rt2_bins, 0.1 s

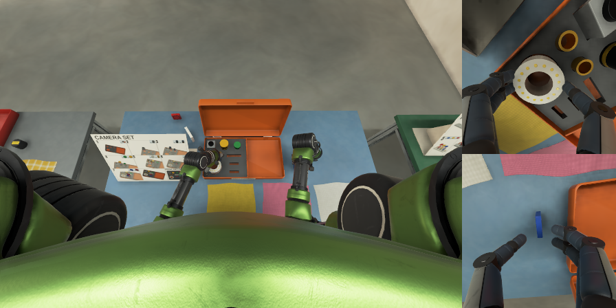R 380 -361 98, 0 0 -100, 3 100 0, 40, tips 0 -29 145, 12 28 147, -12 28 147. L 371 91 61, 2 1 -100, 70 -72 0, 72, tips 0 45 145, 12 -44 146, -12 -44 146. Base. Head 0 69. Camera 88 0 953, 36 0 -93, 0 -100 0

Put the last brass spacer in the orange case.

0 128 128 128 128 128 128 175 128 128 128 128 128 128 128 128 128 128 128 127 128 128 128 140 128 128 128 128 128 128 128 128 128 128 128 128 128 128
